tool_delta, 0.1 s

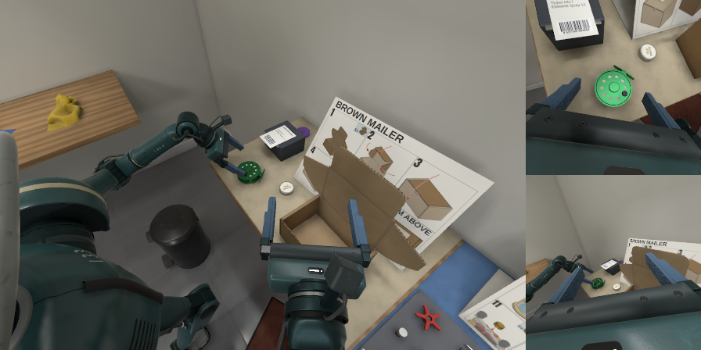R 60 321 194, 11 7 99, 99 -4 -10, 110. L -106 598 562, 63 77 4, 7 -1 -100, 110. Base. Camera 1502, -4 77 63, 100 5 0

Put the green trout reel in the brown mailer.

R500500500 L500501502 B500500500
